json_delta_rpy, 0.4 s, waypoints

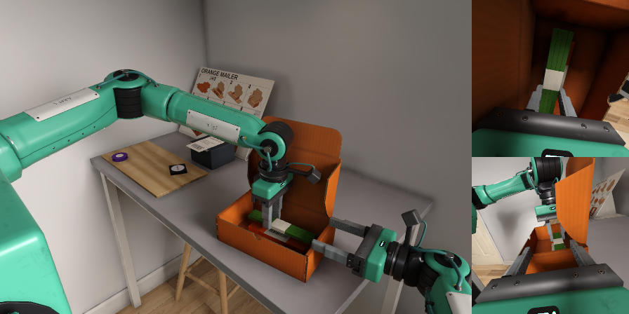R 621 -136 81, -15 99 -3, 99 15 0, 80. L 619 12 43, 1 1 -100, -99 -17 -1, 32. Base. Camera 122 -395 525, 62 65 -44, 72 -69 -2

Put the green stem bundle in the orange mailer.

{"right": {"position": {"x": 0.0, "y": -0.8, "z": -8.0}, "rotation": {"roll": -1.4, "pitch": -0.6, "yaw": 0.0}}, "left": {"position": {"x": 1.4, "y": 1.4, "z": -16.0}, "rotation": {"roll": -0.3, "pitch": 0.2, "yaw": 0.0}, "grip": 0.41}, "base": {"forward": -0.2, "left": 0.0, "turn_left": 0.0}}
